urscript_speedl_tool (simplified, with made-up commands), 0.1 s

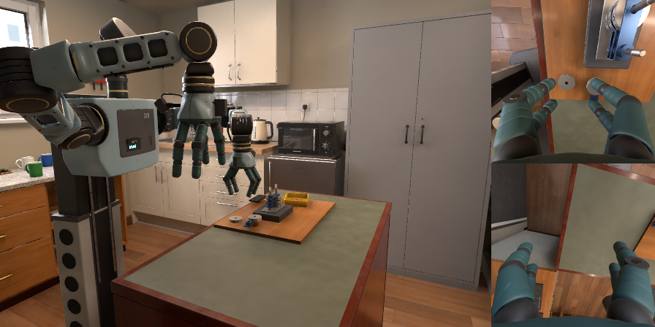R -87 109 612, 0 100 0, 27 0 96, 112, tips 19 -66 131, 19 66 131, -19 66 131, -19 -66 131. L -14 279 1048, 0 100 0, 89 0 -45, 49, tips 19 32 131, 19 -33 131, -19 -33 131, -19 33 131. Base. Camera 1253, 0 18 98, 100 1 0

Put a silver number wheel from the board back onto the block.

right: speedl(in_tool([0.000, 0.000, 0.000, 0.00, 0.00, 0.00]), a=5)
right: rq_move(0)
right: set_thumb([0.000, 0.000, 0.000])
right: set_index([0.000, 0.000, 0.000])
right: set_middle([0.000, 0.000, 0.000])
right: set_ring([0.000, 0.000, 0.000])
left: speedl(in_tool([-0.031, -0.022, 0.159, 0.00, 0.04, 0.10]), a=5)
left: rq_move(146)
left: set_thumb([0.000, 0.000, 0.000])
left: set_index([0.000, 0.000, 0.000])
left: set_middle([0.000, 0.000, 0.000])
left: set_ring([0.000, 0.000, 0.000])
set_base([0.000, 0.000, 0.00])
